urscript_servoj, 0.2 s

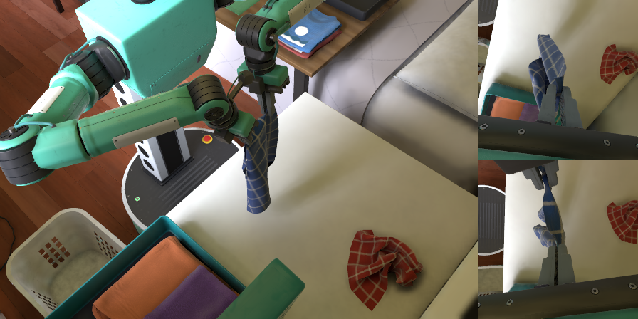R joints 124 45 -103 108 -58 72 -42, 532 -124 1141, 8 37 -93, 97 20 16, 2. L joints 114 19 -87 103 103 -90 11, 511 -24 1139, 20 -9 -98, 95 27 17, 8. Torso joints 584. Base. Camera 1048 -603 2059, -43 38 -82, 73 69 -7
servoj([2.1651, 0.7769, -1.8050, 1.8922, -1.0082, 1.2528, -0.7404]) # right
rq_move(251) # right
servoj([1.9881, 0.3290, -1.5100, 1.7990, 1.8033, -1.5636, 0.1863]) # left
rq_move(237) # left
set_torso([0.584])
set_base([0.000, 0.000, 0.0000])

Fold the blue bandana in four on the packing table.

servoj([2.1635, 0.7744, -1.8053, 1.8925, -1.0098, 1.2504, -0.7389]) # right
rq_move(255) # right
servoj([1.9868, 0.3321, -1.5106, 1.8019, 1.8020, -1.5629, 0.1853]) # left
rq_move(244) # left
